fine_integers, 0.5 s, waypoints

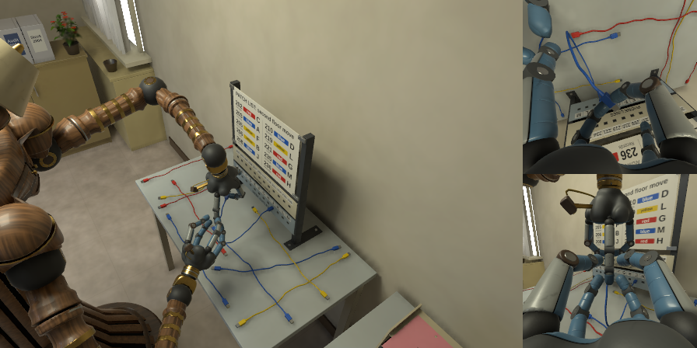R 576 -46 1027, 66 68 31, 66 -34 -67, 42, tips 0 -30 179, 31 0 179, 0 32 179, -31 0 179. L 675 58 1038, 22 22 -95, -72 69 0, 9, tips 0 14 162, 116 0 177, 1 -14 161, -116 0 177. Base. Camera 365 -934 2049, 31 69 -65, 92 -40 2
57628,-4584,102716,-13788,-137,-13290,4233,0,-3040,17916,3082,2,17944,-22,3153,17914,-3117,-6,17890,67516,5836,103840,-11123,26191,1773,854,0,1448,16151,11593,-16,17727,59,-1367,16107,-11598,18,17683,0,0,0

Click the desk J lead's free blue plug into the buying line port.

62161,540,102601,-13770,-157,-13274,2740,0,-2521,17893,2540,2,17903,-22,2571,17872,-2617,-6,17874,65488,3798,102891,-11124,26192,1781,0,0,700,15594,11584,-16,17734,24,-120,15179,-11563,18,17698,10,2,3
